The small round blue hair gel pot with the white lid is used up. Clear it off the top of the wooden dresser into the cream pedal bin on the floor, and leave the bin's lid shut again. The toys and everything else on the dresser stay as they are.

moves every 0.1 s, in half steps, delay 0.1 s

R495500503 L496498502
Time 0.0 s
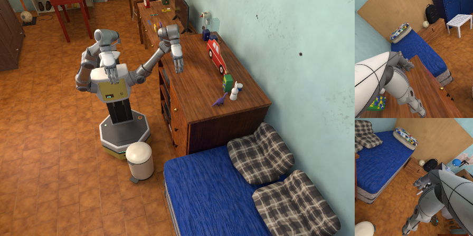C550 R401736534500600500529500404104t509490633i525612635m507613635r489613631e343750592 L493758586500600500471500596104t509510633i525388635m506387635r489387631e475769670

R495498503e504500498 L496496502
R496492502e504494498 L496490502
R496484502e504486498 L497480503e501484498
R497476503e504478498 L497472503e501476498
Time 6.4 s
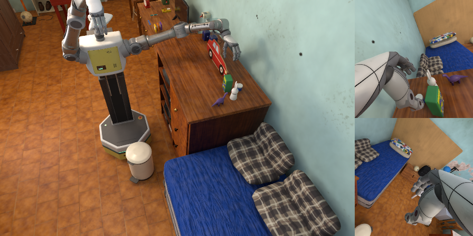C550 R402660534500600500529500404059t512513634i525588636m506589635r489589631e344674592 L591752597501593462436530571078t511496633i524402635m506402635r489401631e503741676

Re496498499 L557576489497476503500e520552456
L556580485500476503500
L551582481502476504500
L547580480502476504500
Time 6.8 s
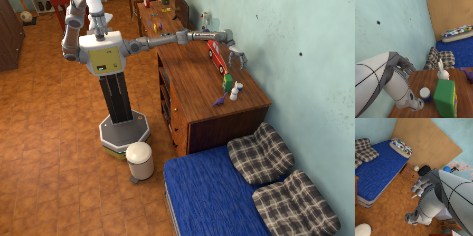C550 R401660534500600500529500404059t512513634i525588636m506589635r489589631e343673592 L606772593504593463422527557078t511496633i524402635m506402635r489401631e507752666

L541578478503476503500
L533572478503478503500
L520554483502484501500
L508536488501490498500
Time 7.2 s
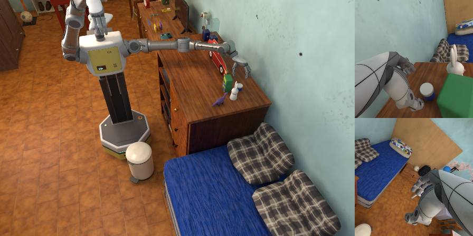C550 R402660534500600500529500404059t512513634i525588636m506589635r489589631e343673592 L613786588506593465415524547078t511496633i524402635m506402635r489401631e508760654

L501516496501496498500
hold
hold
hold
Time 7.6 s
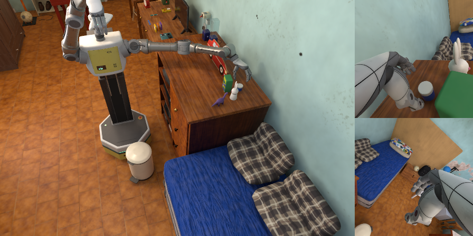C550 R401660534500600500529500404059t512513634i525588636m506589635r489589631e343673592 L614788588507594465415524546078t511496633i524402635m506402635r489401631e508762651

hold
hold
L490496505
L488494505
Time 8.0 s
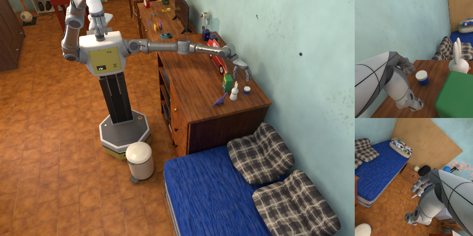C550 R402660534500600500529500404059t512513634i525588636m506589635r489589631e343674592 L614788588507594466415524546078t511496633i524402635m506402635r489401631e508762652

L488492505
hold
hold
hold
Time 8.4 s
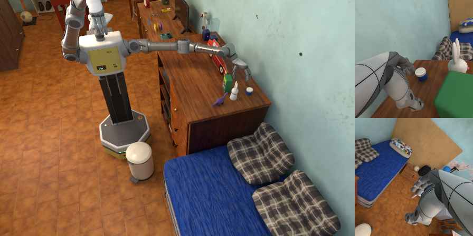C550 R401660534500600500529500404059t512513634i525588636m506589635r489589631e343674592 L613787588507594465415524546078t511496633i524402635m506402635r489401631e508762654

L497502495503498497500t500501500i500499500m500499500r500499500
L499504489508498494500t499504500i500496500m500496500r500496500
L503506479514498491500t499507500i500493500m500492500r500492500
L504510471516496488500t498509500i500491500m500490500r500490500
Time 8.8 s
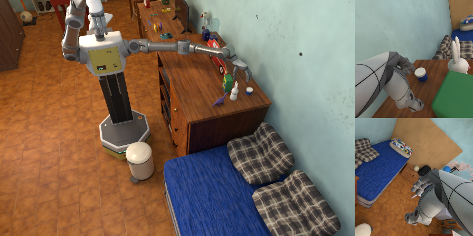C550 R401660534500600500529500404059t512513634i525588636m506589635r489589631e343674592 L615789585512595472415524547090t510502633i525396635m506396635r489395631e508762650

L506516466516496485500t499508500i500492500m500491500r500492500
L506520466516496485500m500495500
L504522471513496488500
L503522479511498491500
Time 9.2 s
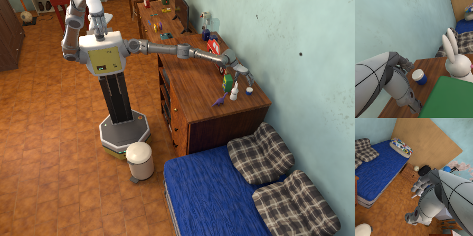C550 R402660534500600500529500404059t512513634i525588636m506589635r489589631e343674592 L617793579521596482416527547103t509508633i525390635m506389635r489389631e507765640

L501520487508498494500
L497518492
L494516498501500498500
L494516500501500498500
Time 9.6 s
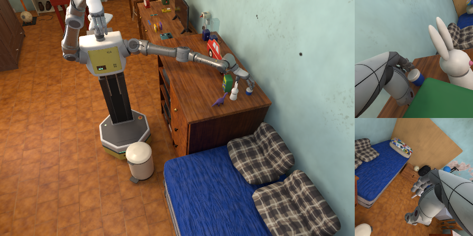C550 R401660534500600500529500404059t512513634i525588636m506589635r489589631e343673592 L618799576523596486416527548103t509508633i525390635m506389635r489389631e506766634

L493508502
hold
hold
hold
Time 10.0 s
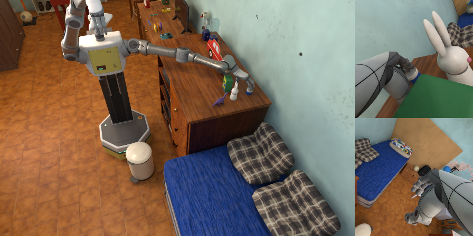C550 R401660534500600500529500404059t512513634i525588636m506589635r489589631e343673592 L619799576524596486417528547103t509508633i525389635m506388635r489389631e506767633

L492502503m500502500
L492504506
L487502515503504503500i501500500
L483500522505506507500
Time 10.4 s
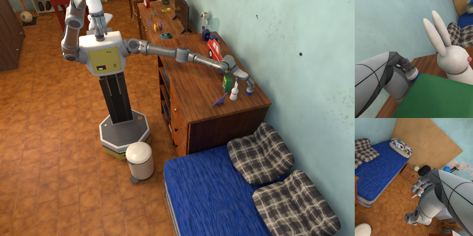C550 R401660534500600500529500404059t512513634i525588636m506589635r489589631e343674592 L618799577524596487417528549104t509508633i525389635m506388635r489389631e506767635

L482498530505508510500m500503501
L482498530505508510500m500504501
L481498531505508507500i500502501m500506502
L481498528505508507500
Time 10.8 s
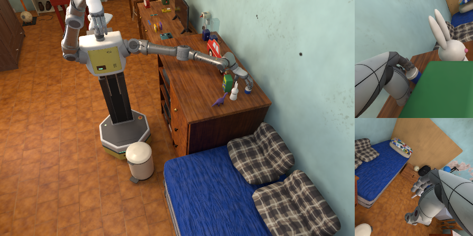C550 R401660534500600500529500404059t512513634i525588636m506589635r489589631e343674592 L616798583519597488419522555104t509508633i526388635m507386635r489389631e507766641

L482498530505506510500m499507501
L482498530506506511500i499502501m499508501
L482498530505508510500m499508501
L482498530505508510500m499508501
